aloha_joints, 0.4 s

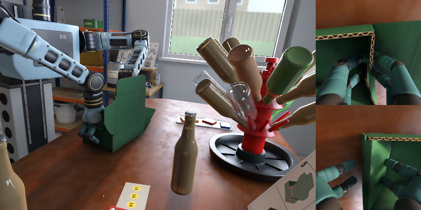R joints 105 29 -127 108 -85 51 160, 422 -81 781, 2 13 -99, -5 99 13, 49, tips 19 -30 114, 19 35 118, -19 31 114, -19 -30 115. L joints 100 34 -124 111 -98 60 162, 427 122 769, 10 0 -100, 10 100 1, 0, tips 20 8 130, 19 -6 130, -19 -7 131, -19 9 130. Torso joints 622. Base. Camera 907 -622 1136, -41 87 -29, 89 44 7
[1.749, 0.597, -2.160, 1.940, -1.713, 1.039, 2.836, 0.00, 0.020, 0.008, 0.130, 0.019, -0.006, 0.130, -0.019, -0.007, 0.131, -0.019, 0.009, 0.130, 1.828, 0.512, -2.214, 1.890, -1.482, 0.888, 2.796, 0.44, 0.019, -0.030, 0.114, 0.019, 0.035, 0.118, -0.019, 0.031, 0.114, -0.019, -0.030, 0.115, 0.622, 0.000, 0.000, 0.000]

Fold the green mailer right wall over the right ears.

[1.731, 0.594, -2.164, 1.938, -1.746, 1.032, 2.852, 0.00, 0.020, 0.001, 0.127, 0.019, -0.008, 0.133, -0.019, -0.001, 0.128, -0.019, 0.001, 0.127, 1.519, 0.635, -1.911, 2.039, -1.963, 1.193, 3.050, 0.39, 0.019, -0.025, 0.110, 0.019, 0.035, 0.118, -0.019, 0.034, 0.116, -0.019, -0.026, 0.111, 0.621, 0.000, 0.000, 0.000]
